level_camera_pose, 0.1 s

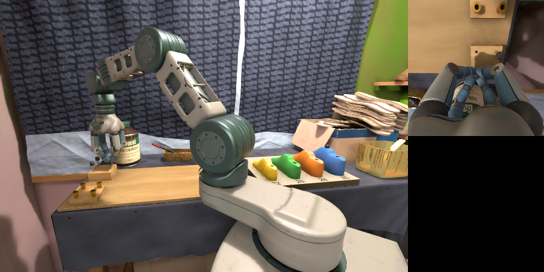R -340 249 642, 0 100 0, -82 0 58, 7, tips 0 -13 156, 13 0 158, 0 13 157, -13 0 157. Base. Camera 324, 0 25 97, 100 -1 0
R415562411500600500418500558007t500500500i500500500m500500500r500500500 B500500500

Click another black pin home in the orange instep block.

R415562411500600499418500558000t500519489i469500478m500469478r531500478
